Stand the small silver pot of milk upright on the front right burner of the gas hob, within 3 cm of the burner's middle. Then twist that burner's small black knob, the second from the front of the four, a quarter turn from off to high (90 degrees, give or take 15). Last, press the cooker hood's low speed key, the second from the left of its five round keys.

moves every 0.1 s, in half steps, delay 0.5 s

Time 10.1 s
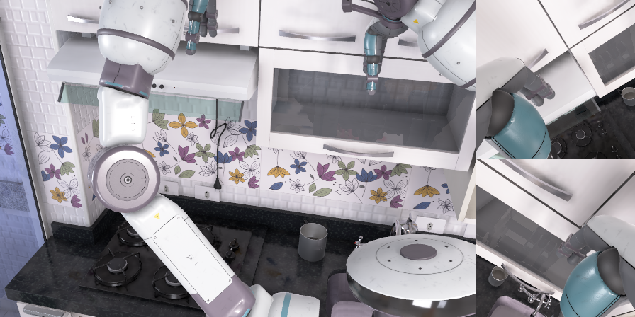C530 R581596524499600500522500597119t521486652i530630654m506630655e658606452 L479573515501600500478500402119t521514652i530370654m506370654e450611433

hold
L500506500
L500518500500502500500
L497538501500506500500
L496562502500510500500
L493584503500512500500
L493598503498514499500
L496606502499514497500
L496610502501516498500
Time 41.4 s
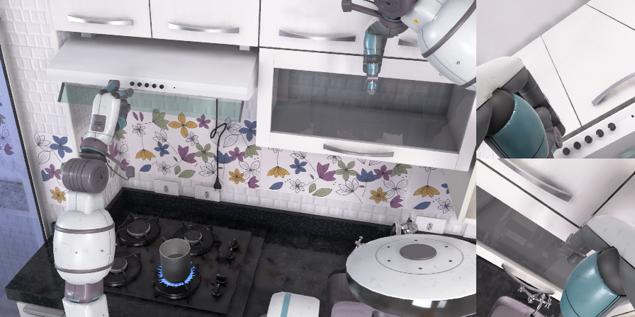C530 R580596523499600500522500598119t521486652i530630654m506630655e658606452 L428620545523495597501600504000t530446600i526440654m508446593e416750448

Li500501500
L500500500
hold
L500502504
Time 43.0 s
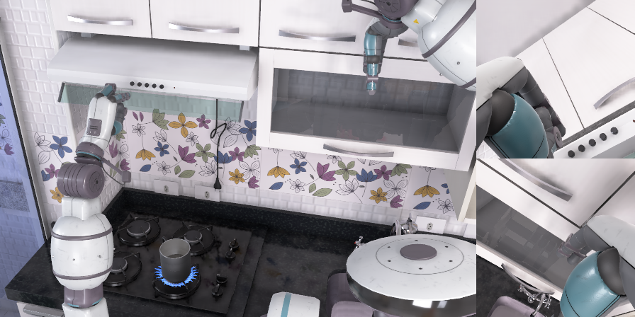C530 R581596524499600500522500597119t521486652i530630654m506630655e658606452 L428620542524496597501600504000t530446600i526441653m508446593e416752447

hold
hold
hold
hold
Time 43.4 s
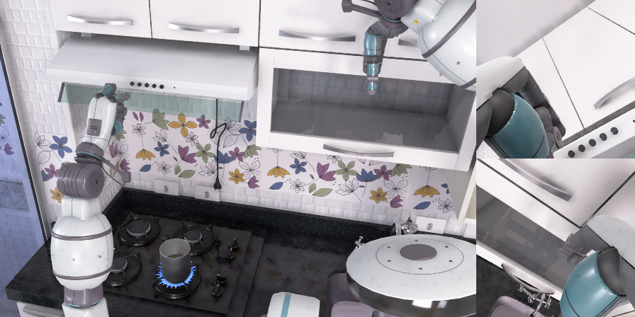C530 R581596524499600500522500597119t521486652i530630654m506630655e658606452 L428620542524496597501600504000t530446600i526441653m508446593e416752447

hold
hold
hold
hold
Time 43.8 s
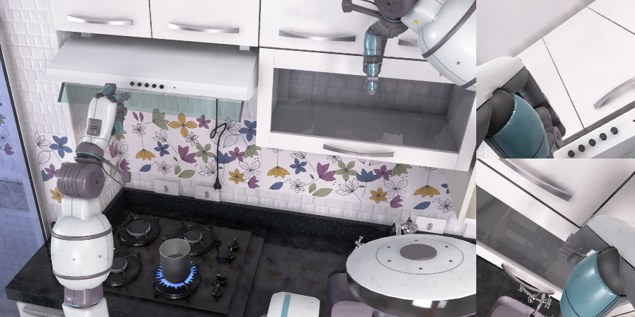C530 R581596524499600500522500597119t521486652i530630654m506630655e658606452 L428620542524496597501600504000t530446600i526441653m508446593e416752447

done
